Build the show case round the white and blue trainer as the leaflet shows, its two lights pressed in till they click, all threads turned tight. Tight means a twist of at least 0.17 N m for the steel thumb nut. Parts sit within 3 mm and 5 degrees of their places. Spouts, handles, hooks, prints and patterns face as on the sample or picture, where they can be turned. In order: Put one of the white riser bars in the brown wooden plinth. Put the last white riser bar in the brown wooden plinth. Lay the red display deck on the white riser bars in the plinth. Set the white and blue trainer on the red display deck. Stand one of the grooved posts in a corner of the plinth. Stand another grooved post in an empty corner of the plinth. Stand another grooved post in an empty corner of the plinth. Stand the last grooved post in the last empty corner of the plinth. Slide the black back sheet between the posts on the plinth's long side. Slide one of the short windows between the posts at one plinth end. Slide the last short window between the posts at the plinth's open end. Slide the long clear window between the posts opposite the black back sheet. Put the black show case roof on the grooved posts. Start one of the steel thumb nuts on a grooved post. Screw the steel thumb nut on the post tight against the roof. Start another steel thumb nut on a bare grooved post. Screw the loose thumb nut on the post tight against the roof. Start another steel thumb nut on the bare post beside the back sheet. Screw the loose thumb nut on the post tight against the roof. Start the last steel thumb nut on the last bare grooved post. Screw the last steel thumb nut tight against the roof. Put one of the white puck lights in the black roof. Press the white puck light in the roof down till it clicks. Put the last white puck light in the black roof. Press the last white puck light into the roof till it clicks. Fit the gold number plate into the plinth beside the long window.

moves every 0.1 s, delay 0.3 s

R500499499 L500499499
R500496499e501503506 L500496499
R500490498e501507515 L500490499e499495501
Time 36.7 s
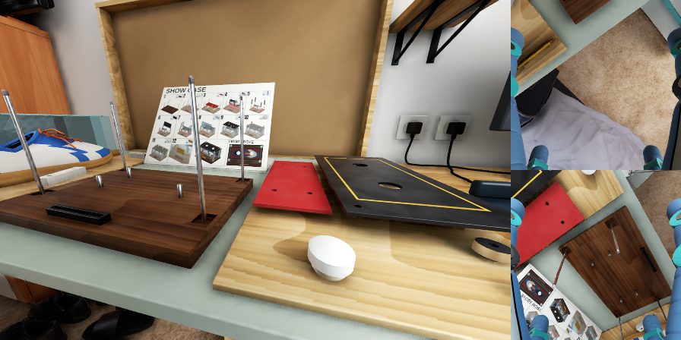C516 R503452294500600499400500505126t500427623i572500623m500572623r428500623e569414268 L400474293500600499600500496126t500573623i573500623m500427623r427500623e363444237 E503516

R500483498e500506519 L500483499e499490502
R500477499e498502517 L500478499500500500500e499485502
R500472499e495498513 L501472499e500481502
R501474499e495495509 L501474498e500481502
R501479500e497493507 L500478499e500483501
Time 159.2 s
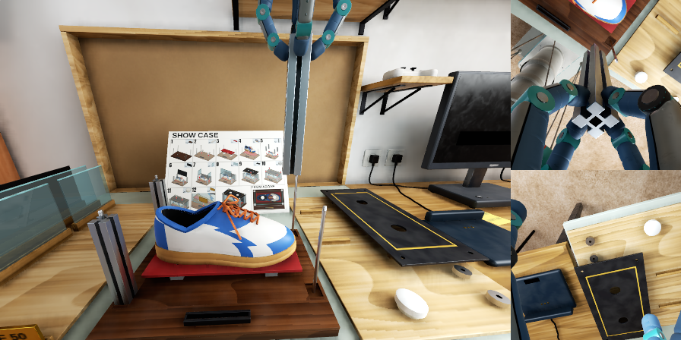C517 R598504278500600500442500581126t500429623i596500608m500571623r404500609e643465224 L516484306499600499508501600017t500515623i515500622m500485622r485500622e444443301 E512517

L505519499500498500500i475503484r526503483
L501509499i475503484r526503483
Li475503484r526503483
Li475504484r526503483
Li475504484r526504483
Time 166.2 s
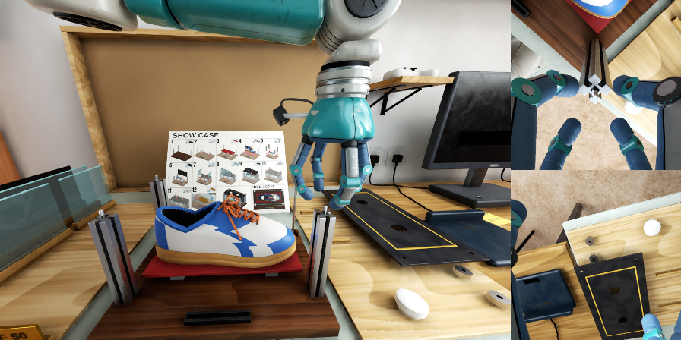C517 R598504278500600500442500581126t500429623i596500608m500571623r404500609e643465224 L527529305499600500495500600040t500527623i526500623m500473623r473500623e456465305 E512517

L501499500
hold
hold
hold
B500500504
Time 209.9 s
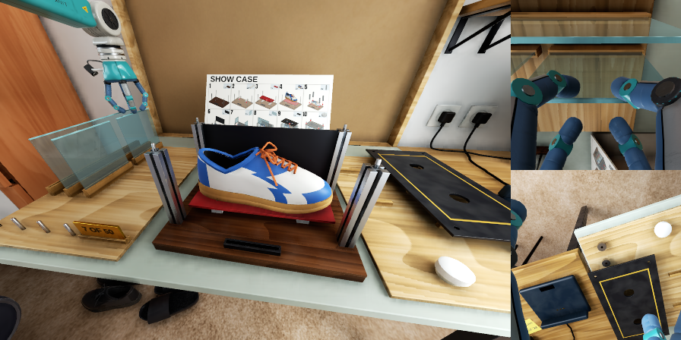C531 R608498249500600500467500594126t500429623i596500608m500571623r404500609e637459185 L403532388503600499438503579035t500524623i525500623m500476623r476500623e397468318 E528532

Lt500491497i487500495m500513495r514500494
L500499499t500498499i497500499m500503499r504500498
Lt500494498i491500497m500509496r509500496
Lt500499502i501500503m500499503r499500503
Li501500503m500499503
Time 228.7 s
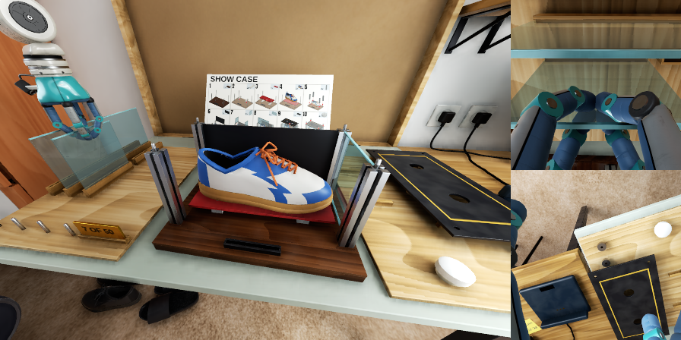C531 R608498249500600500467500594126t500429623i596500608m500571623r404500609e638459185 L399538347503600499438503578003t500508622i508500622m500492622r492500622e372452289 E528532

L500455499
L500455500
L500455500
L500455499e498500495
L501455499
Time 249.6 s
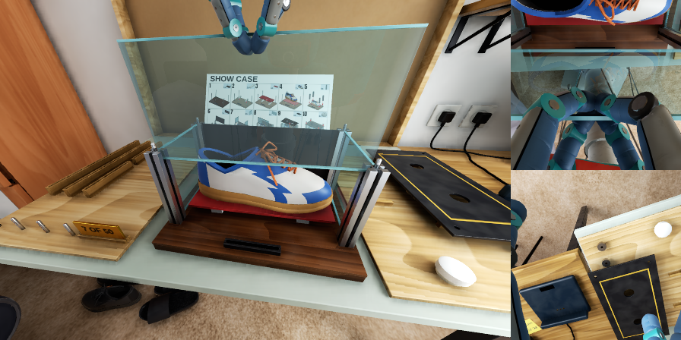C531 R608498249500600500467500594126t500429623i596500608m500571623r404500609e637459185 L500497302501600499581499559002t500507622i508500622m500492623r491500622e431445324 E528532

L502519500499500502500t501479484i476498482m503531474r524498483e506508503
L502524500t501479484i476498482m503531474r524498483e505510503
L501530499t501479484i476498482m503531474r524498483e504515504
L499535500t501479484i476498482m503531473r524498483e502520505
L499537501500500500500t501479484i476498482m503531473r524498483e502522505
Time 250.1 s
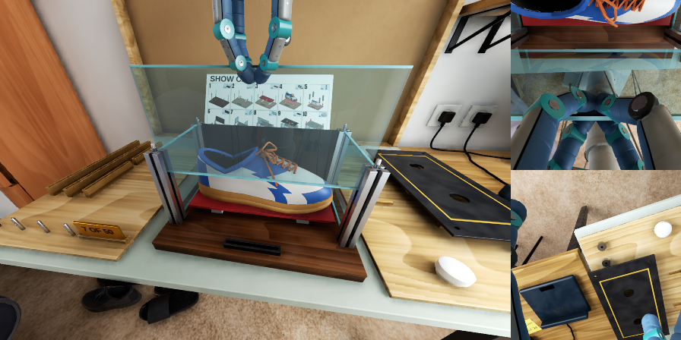C531 R608498249500600500467500594126t500429623i596500608m500571623r404500609e637459185 L501505303499600497581502559002t500507622i508500622m500492623r491500622e433448325 E528532

L500535500t501479484i476498482m503531473r524498483e503519504
L500529500t501478484i476498482m503531473r524498483
L500522500t501478484i476498482m503531473r524498483
L499514500t501478483i476498482m503531473r524498483
L499509499t501478483i476498482m503531473r524498483
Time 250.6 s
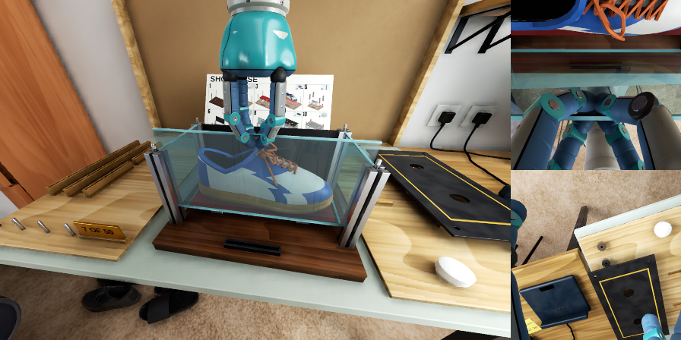C531 R608498249500600500467500594126t500429623i596500608m500571623r404500609e638459185 L501525303499600497581503559002t500507622i508500622m500492622r491500622e435459327 E528532

L500508499t501478483i476498482m503531473r524498483
L500505499t501478483i476498482m503531473r524498483
L500501500t501478483i476498482m503531473r524498483
Lt501478483i476498482m504531473r524498483
Lt501478483i476498482m504531473r523498483
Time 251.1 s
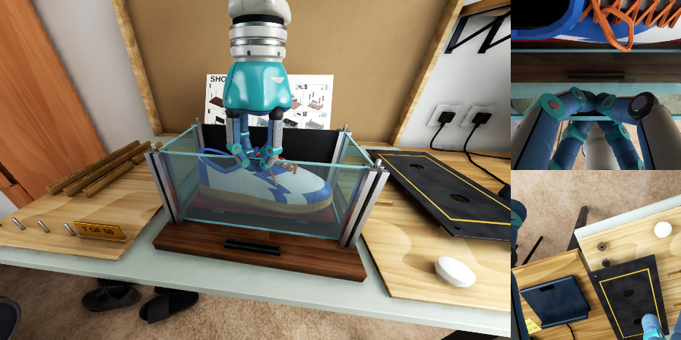C531 R608498249500600500467500594126t500429623i596500608m500571623r404500609e637459185 L501533303499600497581503559002t500507622i508500622m500492622r491500622e436464328 E528532

Lt501478484i476498483m504531473r523498484
Lt501488493i487499493m502518489r513499493
Lt500500499i499500500m500501500r501500500
Lt500501500i501500500m500499500r499500500
Lt500502500i503500500m500497500r497500500
Lt500503499i504500499m500496499r496500499
Lt500503500
L499500499t500503500i503500500m500497500r497500500
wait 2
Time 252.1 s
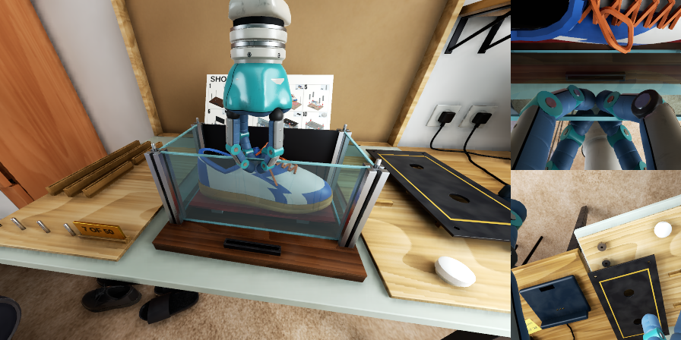C531 R608498249500600500467500594126t500429623i596500608m500571623r404500609e638459185 L501533303499600497581503559008t500510622i511500623m500489623r488500622e436464328 E528532

Lt500501501i502500501
Lt500502501r499500501
hold
hold
L500493500t500509500i509500500m500491500r492500500
L500486500t500512500i512500500m500487501r488500500
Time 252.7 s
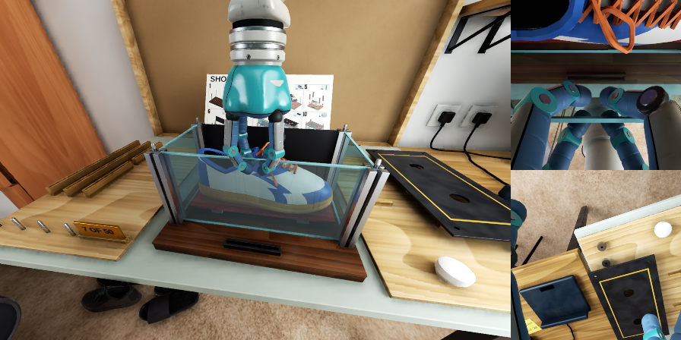C531 R608498249500600500467500594126t500429623i596500608m500571623r404500609e637459185 L501534303499600497581503559015t500514623i514500623m500486623r485500623e436465328 E528532

L500481499r490500500
L499479499
L499481499
L500485499
L500491499
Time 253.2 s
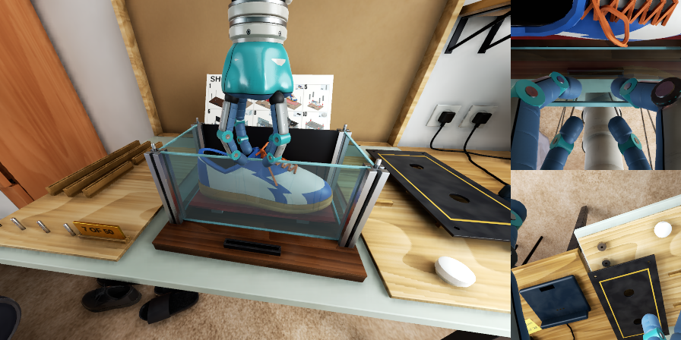C531 R608498249500600500467500594126t500429623i596500608m500571623r404500609e638459185 L501528303499600497581503559038t500526623i525500623m500475623r475500623e435462328 E528532

hold
hold
B499500500
B491500500
B478500500
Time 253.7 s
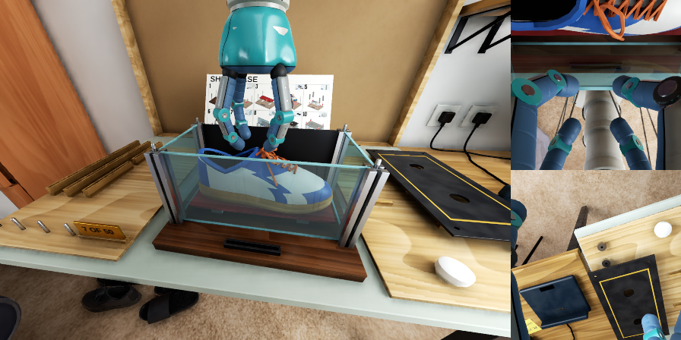C531 R608498249500600500467500594126t500429623i596500608m500571623r404500609e638459185 L501523303499600497581503559040t500526623i526500623m500473624r474500623e435459327 E528532

B470500500
B471500500
B483500500
B495500504
B499500512
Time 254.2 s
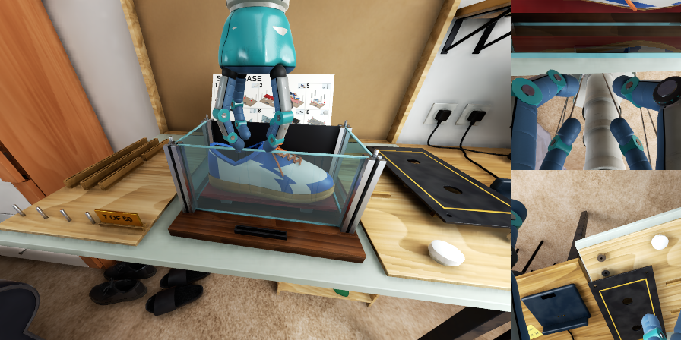C531 R608498249500600501467499594126t500429623i596500608m500571623r404500609e639459187 L501523303499600497581502559040t500526623i526500623m500473624r474500623e436459330 E528532

B499500525
L497497496 B500501536
R499498499 B500502544
L500500502 B500503554
B501504564
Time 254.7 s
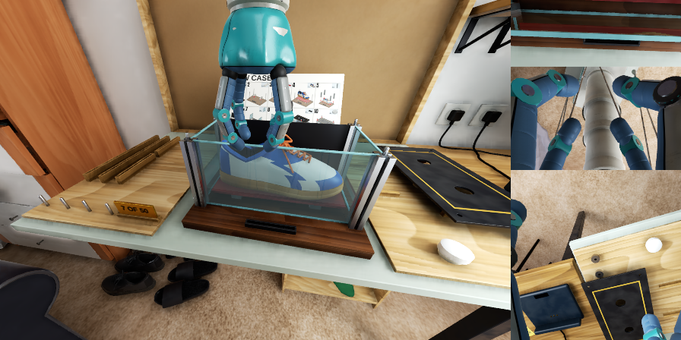C531 R608498249500600500467500594126t500429623i596500608m500571623r404500609e637459183 L501523303499600497581503559040t500526623i526500623m500473624r474500623e436459329 E528532

R499498499 B501506568
R499499501 B500508569
B500510574
L499499500 B500513575
B499515572
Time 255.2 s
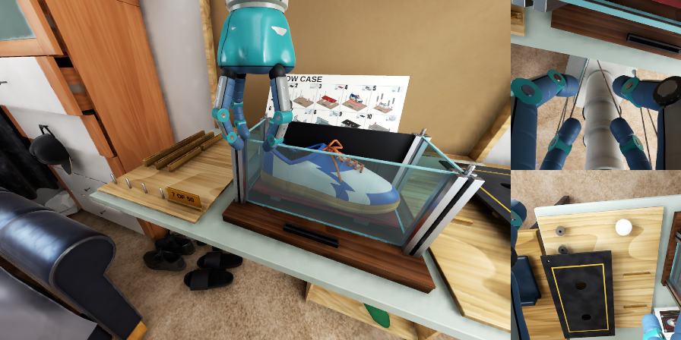C531 R608498250500600500467500594126t500429623i596500608m500571623r404500609e637459182 L501523303499600497581503559040t500526623i526500623m500473624r474500623e437459329 E528532

B499518569
B499520568
B500523562
B501525558
B501527550
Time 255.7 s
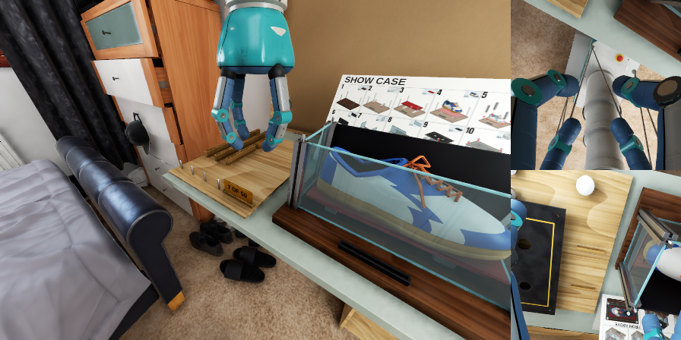C531 R608498250500600500467500594126t500429623i596500608m500571623r404500609e637459182 L501523303499600497581503559040t500526623i526500623m500473624r474500623e437459329 E528532

B502529540
B504530537
B505531521
R500499501
L502498498
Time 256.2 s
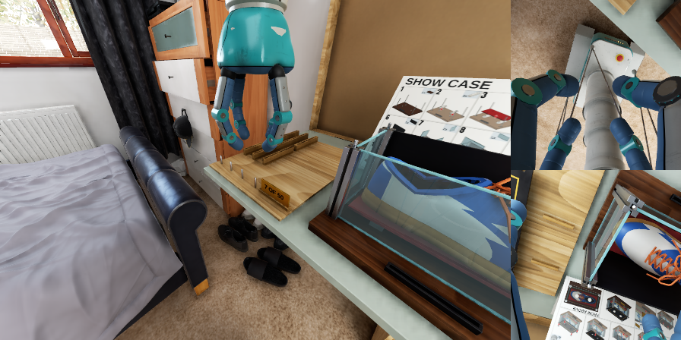C531 R608498250500600501467499594126t500429623i596500608m500571623r404500609e637459183 L501523303499600497581503559040t500526623i526500623m500473624r474500623e436459329 E528532

R499498496
hold
hold
hold
hold
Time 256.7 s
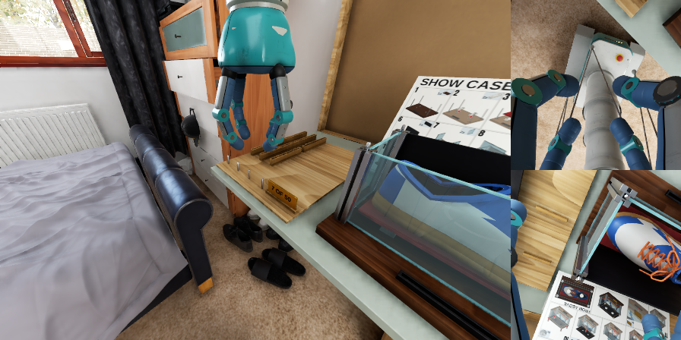C531 R608498249500600500467500594126t500429623i596500608m500571623r404500609e638459185 L501523303499600497581503559040t500526623i526500623m500473624r474500623e434459327 E528532

hold
hold
hold
B500500500 E499500
E485499
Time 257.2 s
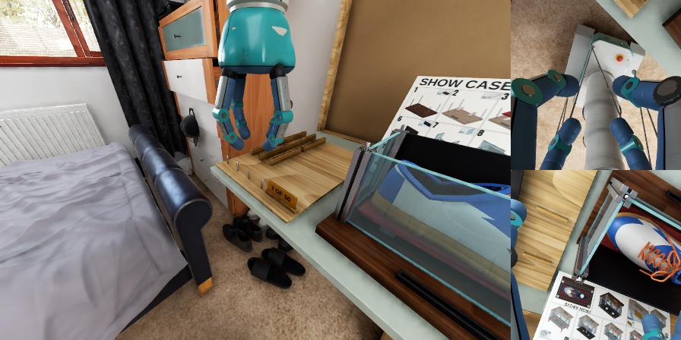C531 R608498250500600500467500594126t500429623i596500608m500571623r404500609e638459185 L501523303499600497581503559040t500526623i526500623m500473624r474500623e434459327 E528532

E459498
E425496
R501499499 L502499500 E394495
E372494
R499498498 L499498498 E362493
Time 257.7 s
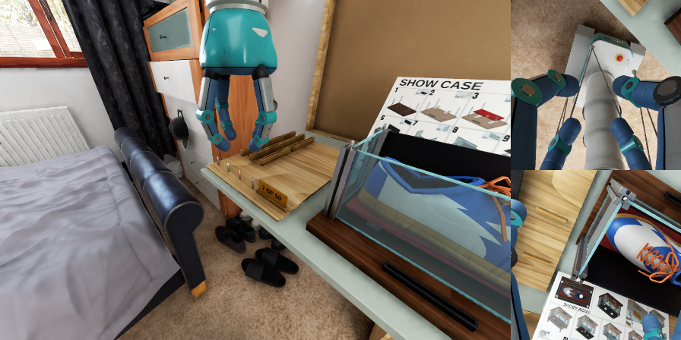C531 R605498260500600500457500591126t500429623i596500608m500571623r404500609e641459199 L494523303499600497574503567040t500526623i526500623m500473624r474500623e425459320 E522531

E365493
E382494
E411496
E447498
hold
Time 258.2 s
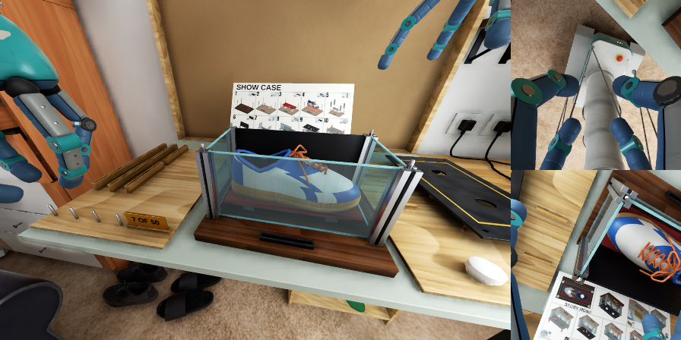C529 R559499318500600500409500542126t500429623i596500608m500571623r404500609e626460293 L446524279501600497515503599040t500526623i526500623m500473624r474500623e382460249 E482529

L500499499
hold
hold
hold
hold
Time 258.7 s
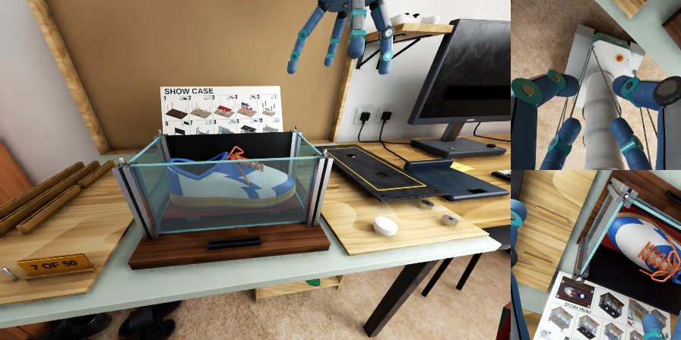C529 R535499329500600500402500519126t500429623i596500608m500571623r404500609e605460321 L434524264502600497490503599040t500526623i526500623m500473624r474500623e380460219 E468529

R506503504500503500500t500502500m500499500 L493496495
R514508510500508500500t500507502i499500501m500490503r501500501 L483493490
R521513515500512500500t500502500i500500501m500498500r499500500 L474490484
R526517519500515500500t500507502i498500502m500488503r501500501 L467489480501500501500
R528518522500516500500t500498499i500500499m500503499r500500499 L462488478
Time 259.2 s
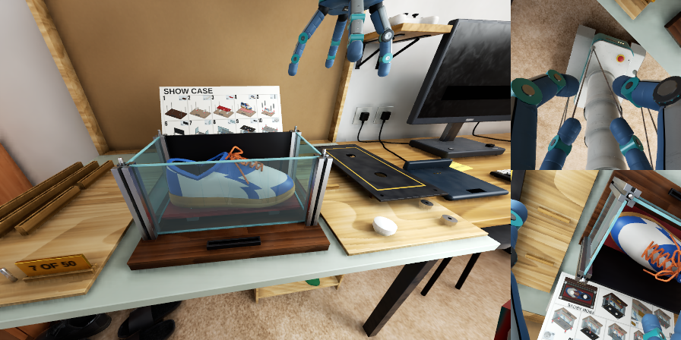C529 R537500330500600500403500522126t500430623i596500608m500570623r404500609e606461321 L432523263502600497490503599040t500526623i526500623m500473624r474500623e379460217 E468529

R529518522500517500500m500504498 L461486478
R529519522501517500500i503500497r497500497 L460486477501500500500
R529519522501517500500r497500497 L460487477501500501500
R528519521500517500500i503500497 L462487478
R528519522500518500500i503500497r497500497 L465488481
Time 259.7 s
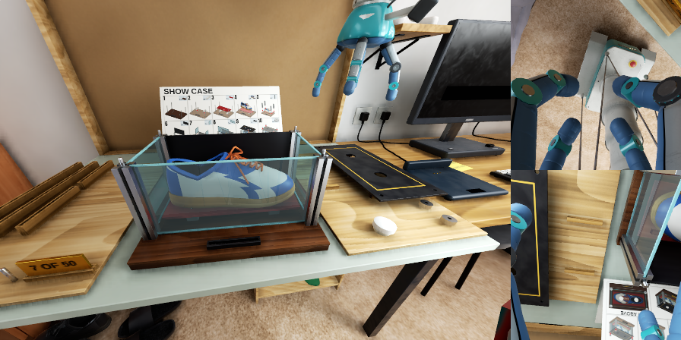C529 R551511342500600500414500550121t500432624i593500611m500566624r407500611e616460313 L413517252501600499490501599040t500526623i526500623m500473624r474500623e372456195 E468529

R528519522500517500500 L474491486
R528518521500517500500 L483494490501500501500
R528518521500517500500 L492496494
R528518521500517499500 L498498498
R528519522500517499500
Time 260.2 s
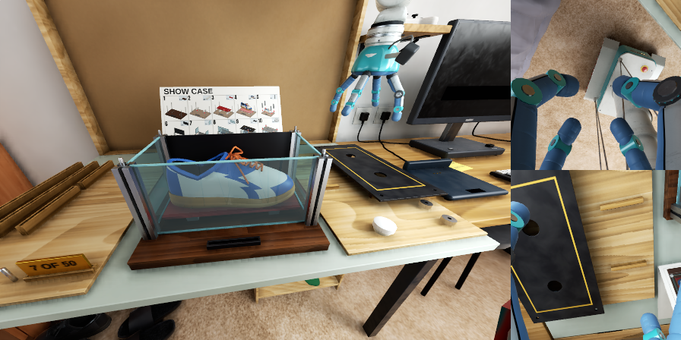C529 R567522354499600500435500576124t500431623i594500611m500568623r406500611e621459309 L395512242501600500490500599040t500526623i526500623m500473624r474500623e372453174 E468529

R528520522500517500500
R528519521501517500500
R528520521501517500500
R525527519500515500500
R520534516500512500500e493516509
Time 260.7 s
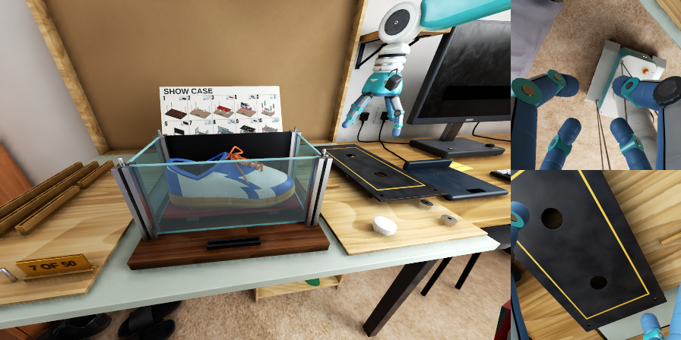C529 R582533367500600499463501593124t500431623i594500611m500568623r406500611e622463309 L393512241500600500490500599040t500526623i526500623m500473624r474500623e372453172 E468529

R512537510500507500500 Le501496501
R505537504
R502530500501501500500
R501521499
R500510499
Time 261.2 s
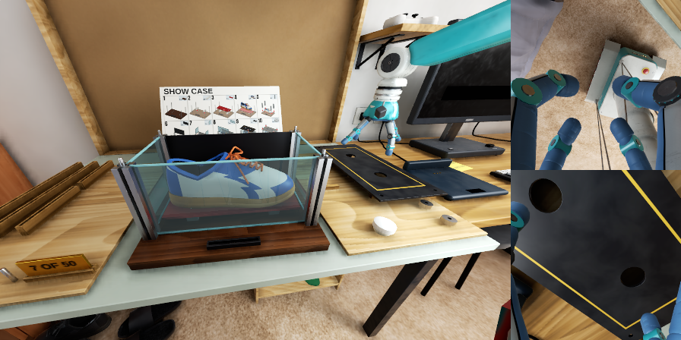C529 R593551375500600499484501599124t500431623i594500611m500568623r406500611e619471313 L393512241500600500490500599040t500526623i526500623m500473624r474500623e373453172 E468529

R500502499
hold
hold
R500508499
R500516499
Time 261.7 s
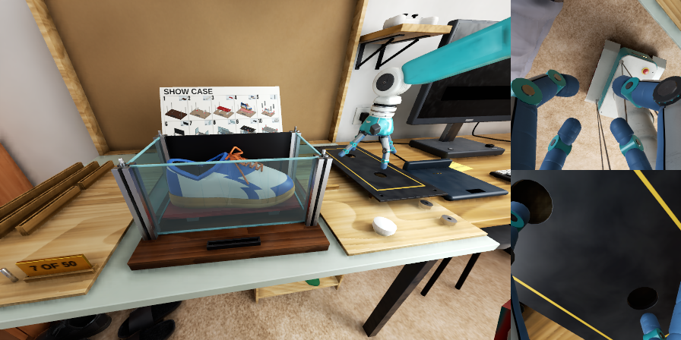C529 R593559375500600500485500599124t500431623i594500611m500568623r406500611e618477314 L393512241500600500490500599040t500526623i526500623m500473624r474500623e373452172 E468529

R500518499
R500515499
R500508499
R500501499
Ri504500496r495500496
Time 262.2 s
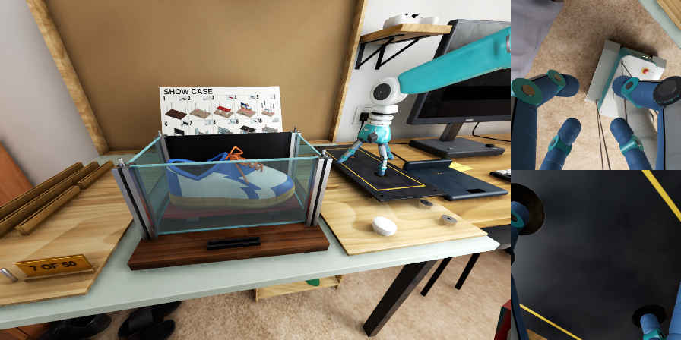C529 R593565375500600500485500599124t500431623i594500611m500568623r406500611e617480315 L393512241500600500490500599040t500526623i526500623m500473624r474500623e373452172 E468529

R500500500t500505500i503500498m500494500r497500498
hold
Rt500504500m500495500
Rt500503500m500495500
Rm500495500
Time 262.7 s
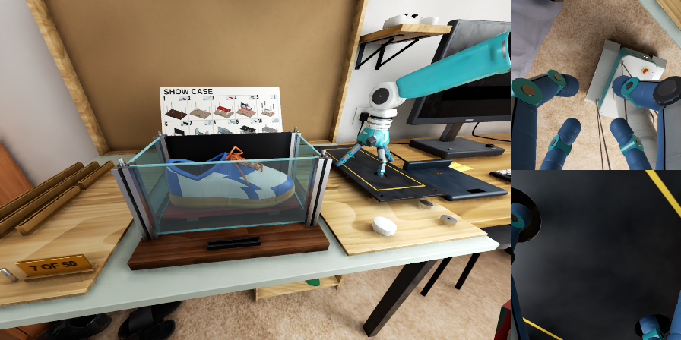C529 R593567375500600500485500599118t500434623i595500610m500565623r404500608e616481315 L393512241500600500490500599040t500526623i526500623m500473624r474500623e373452172 E468529

Rt500502500m500495500
Rt500503500m500495500
Rt500503500m500499500
Rt500504499
Rt500504501i499500501m500490501
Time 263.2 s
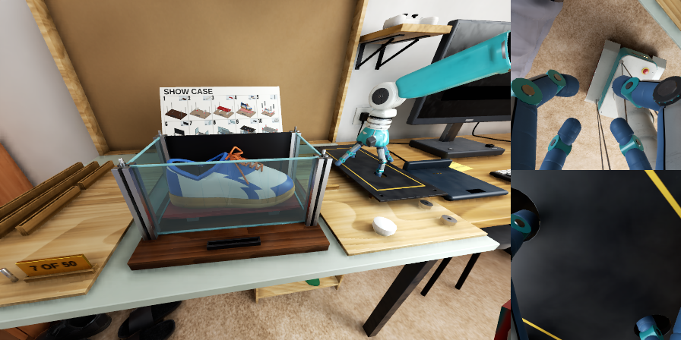C529 R593567375500600500485500599107t500439624i596500608m500559623r405500609e616481315 L393512241500600500490500599040t500526623i526500623m500473624r474500623e373452172 E468529

Rt500516501i496500504m500471499r502500501
Rt500528499i495500504m500455492r504500504
Rt500533497i495500504m500453489r506500505
R500498499500500500500t500534496i495500504m500453488r507500506
Rr507500505
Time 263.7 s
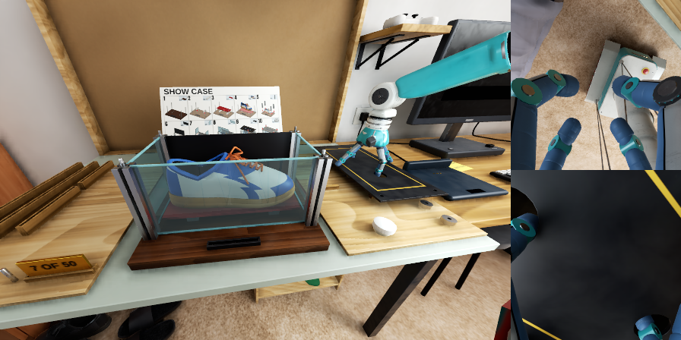C529 R593567375500600500485500599102t500441624i596500609m500556623r405500610e616482315 L393512241500600500490500599040t500526623i526500623m500473624r474500623e373452172 E468529

Rr507500506
Rr508500506
hold
hold
R500498501r505500504
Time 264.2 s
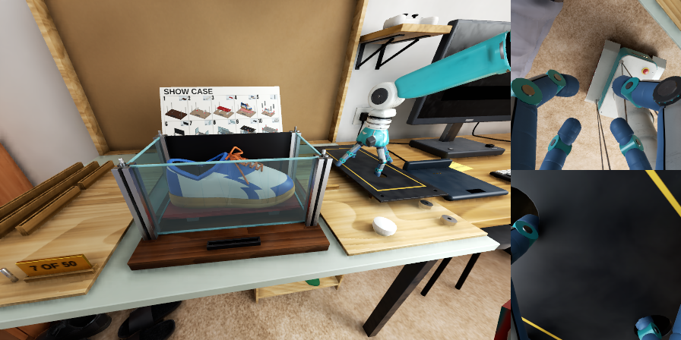C529 R593567375500600499485501599099t500442623i595500610m500555623r406500611e616482315 L393512241500600500490500599040t500526623i526500623m500473624r474500623e373452172 E468529

hold
hold
hold
R501487499
R501474499
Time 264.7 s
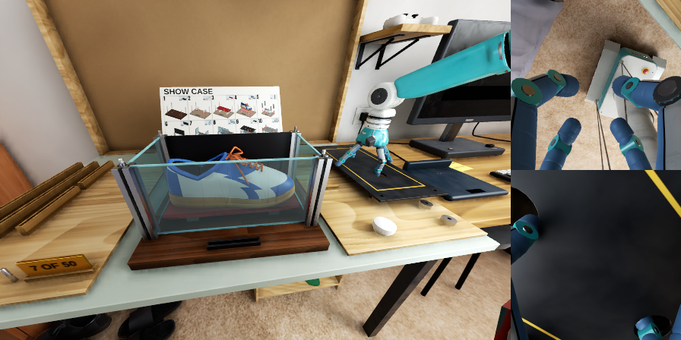C529 R592567375500600499485501599099t500442623i595500610m500555623r406500610e616482315 L393512241500600500490500599040t500526623i526500623m500473624r474500623e373452172 E468529

R500463500
R500455500
R500453500
R500454499
R500453499
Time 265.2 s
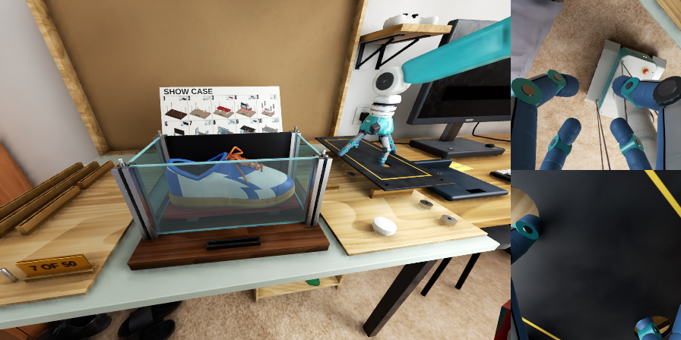C529 R593558375500600500485500599099t500442623i595500610m500555623r406500610e618477314 L393512241500600500490500599040t500526623i526500623m500473624r474500623e373452172 E468529

R500454499
R498454498500499500500
R493457496500497500500
R480466491500492500500
R467478485500487500500
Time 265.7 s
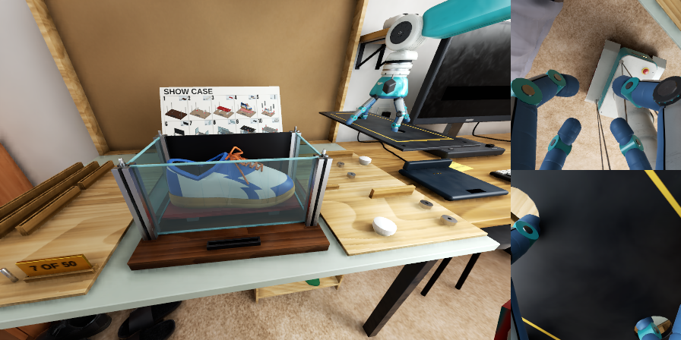C529 R592531375500600500484500599099t500442623i595500610m500555623r406500610e620466310 L393512241500600500490500599040t500526623i526500623m500473624r474500623e373452172 E468529

R460489482500484500500
R456495481500482500500
R457498481500482500500
R458499482500482500500e489505511
R458499482500482500500e486505513
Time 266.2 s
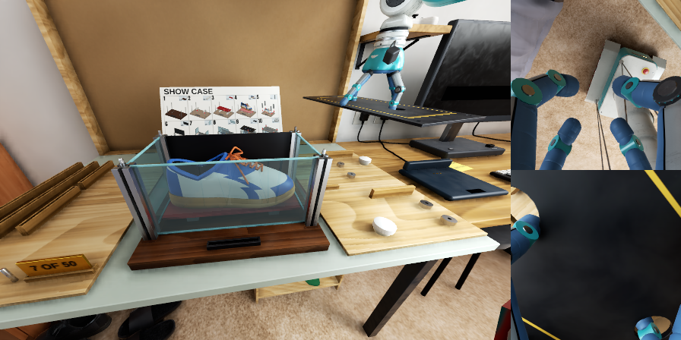C529 R579519369500600500467500594099t500442623i595500610m500555623r406500610e620462310 L393512241500600500490500599040t500526623i526500623m500473624r474500623e373452172 E468529

R458498481500482500500
R460499481499482500500
R460499482499482500500
R460498482500482500500
R459498482500482501500
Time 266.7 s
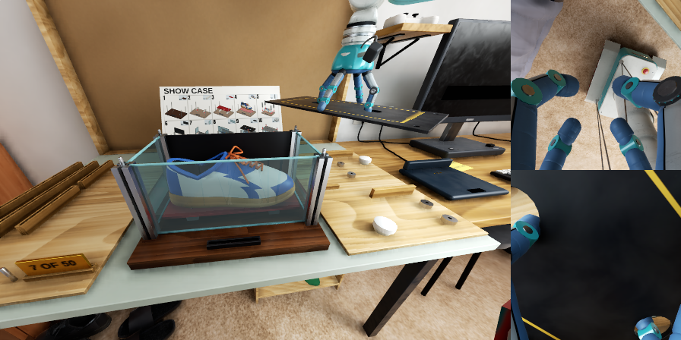C529 R554520358501600500434500575099t500442623i595500610m500555623r406500610e613465316 L393511241500600500490500599040t500526623i526500623m500473624r474500623e373452172 E468529

R459498482500482501500
R460499481500482500500
R460499481500483500500
R459498482500483500500
R458498481500482500500
